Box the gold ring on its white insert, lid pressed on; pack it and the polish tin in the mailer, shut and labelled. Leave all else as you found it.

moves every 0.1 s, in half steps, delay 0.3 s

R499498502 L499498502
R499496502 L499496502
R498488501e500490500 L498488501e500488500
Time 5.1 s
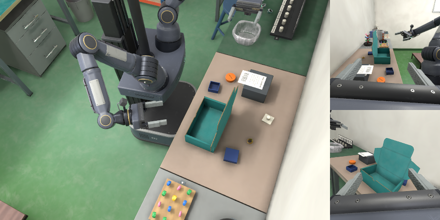C560 R473748388598508517519467408110e394704443 L560738498459510409409508541110e518701579

R498476501e499478498 L498478501e500476500
R498466501e499466498 L498468499e502466501
R499460502e500460500 L500460500e500460500
R500450500e503454503 L499448502e498456499
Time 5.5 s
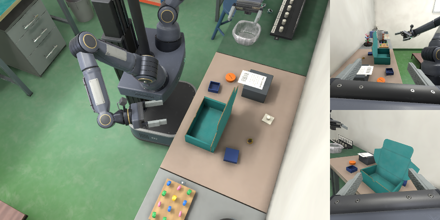C560 R473745388598508518519467408110e394702443 L560735498459510409409508541110e518698579

R500448500e503456503 L499448502e496456501
R499454502e501458502 L498456501e498458499
R498456501e499458502 L498456501e498458499
R498458501e500460500 L498458501e500458500
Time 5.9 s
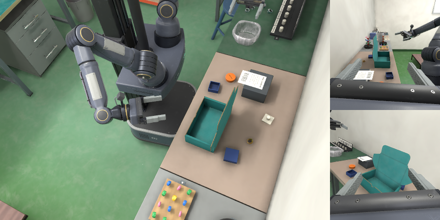C560 R473735388598509517519467408110e395692443 L560725498459510409409508541110e518689579

R498458501e500460500 L499458502e500460500
R499462502e499462498 L499462502e502462501
R499460502e499460498 L499458502e502458501
R499458502e500458500 L498458501e500458500
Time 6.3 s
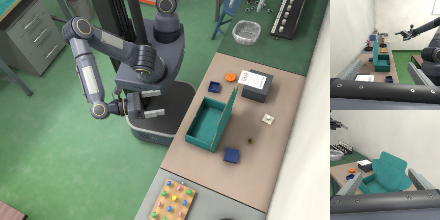C560 R473725388598508518519467408110e395683444 L560715498459510409409508541110e518680579

R499456502e500458500 L498458501e500458500
R498454501e500456500 L498454501e500458500
R498456501e500458500 L500456500e500458500
R500458500e500460500 L499458502e500460500
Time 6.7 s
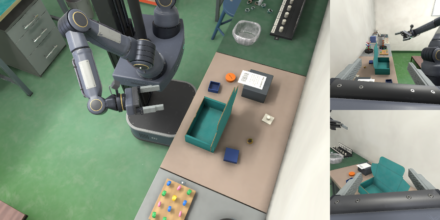C560 R473717388598509517519467408110e395674444 L560707498459510409409508541110e518670579

R500462500e501462498 L499462502e500462500
R498460501e500462500 L498460501e500462500
R498460501e500462500 L498462501e500462500
R498462501e498462499 L498462501e500462500
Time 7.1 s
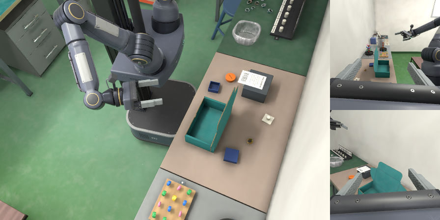C560 R473706388598509517519467408110e395665444 L560697498459510409409508541110e518661579

R499468502e497464495 L499468502e504462499
R499476502e496468493 L499476502e506466500
R499488502e499482496 L499488502
hold
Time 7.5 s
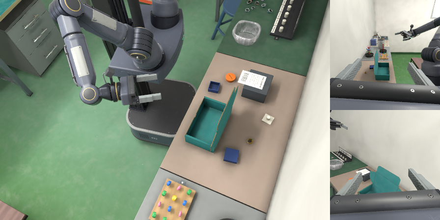C560 R473699388598509517519467408110e395656443 L560690498459510409409508541110e518653579

hold
hold
hold
hold
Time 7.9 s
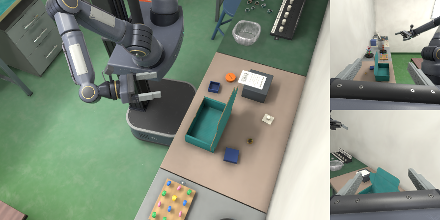C560 R473698388598509517519467408110e394654443 L560688498459510409409508541110e518651579

B500498496
B500494487
B499489474
B499483461
B498478450
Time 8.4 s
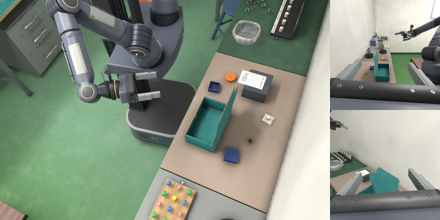C560 R471698387598509516518467407110e393654443 L560688495458509410410508543110e519651577

B497474441
L496498499 B497471434
B497468427
B497467426
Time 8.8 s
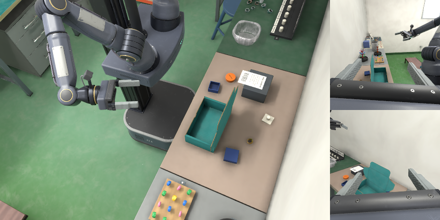C560 R449698376600509501504467406110e380654442 L553688470445509417417508556110e524651557

B497468427
B496469427
B497471434
B498474442
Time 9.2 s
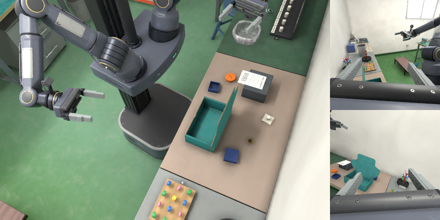C560 R413698365597509479483467407110e360654445 L535688434428510431432508573110e526651525

B498478450
B498483460
B499489474
B500494486
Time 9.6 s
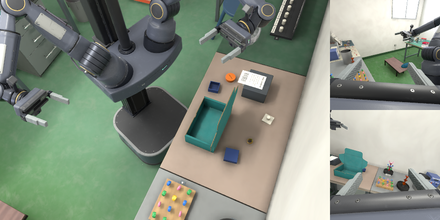C560 R381698363592509461466467412110e345654451 L514688407416510446447508584110e523651498

hold
hold
hold
R498498501
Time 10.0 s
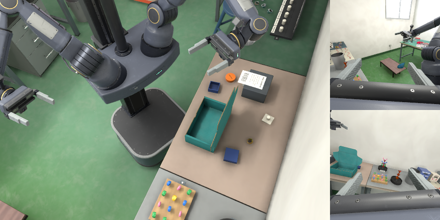C560 R373698364590508457462467414110e341654454 L508688401414510450451508587110e521651492

hold
hold
hold
hold
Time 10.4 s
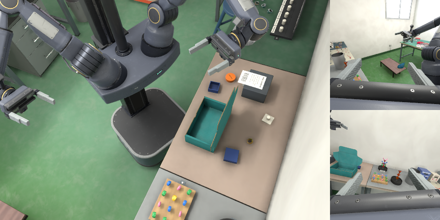C560 R373698364590508457462467414110e341654454 L508688402414510450451508587110e521651492

R505500497501500502500
R512500487502500507500
R520502479505502512500e514486485
R529504471506502514500e517482482
R539506463507502519500e524478473
R548508453508502523500e532474467
